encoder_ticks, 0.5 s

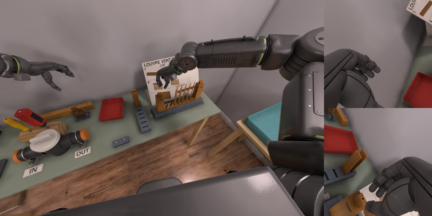R joints 113 43 -115 107 87 -40 27, 540 -90 1076, 2 3 -100, 75 66 3, 13, tips 13 26 105, 20 52 106, 5 52 105, -8 34 55, -18 32 50. L joints 62 68 -42 100 82 -66 2, 563 327 1141, 16 -8 -98, -89 42 -18, 66, tips 12 0 104, 18 -78 106, 3 -79 105, -11 -79 102, -23 -80 90. Torso joints 770. Base. Head -10 52. Camera 127 -13 1433, 61 -11 -79, -18 -98 0
3331,2533,734,3266,3034,1594,2359,13,13,26,105,20,52,106,5,52,105,-8,34,55,-18,32,50,2757,2821,1570,3190,2983,1296,2068,66,12,0,104,18,-78,106,3,-79,105,-11,-79,102,-23,-80,90,770,0,0,2048,1933,2639

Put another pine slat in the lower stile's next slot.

3290,2195,733,3064,2892,1469,2830,14,13,26,105,20,52,106,5,52,105,-8,34,56,-17,32,50,2757,2822,1570,3191,2983,1296,2068,66,12,1,105,18,-78,106,4,-79,105,-10,-79,102,-24,-80,90,769,0,0,2048,1933,2639
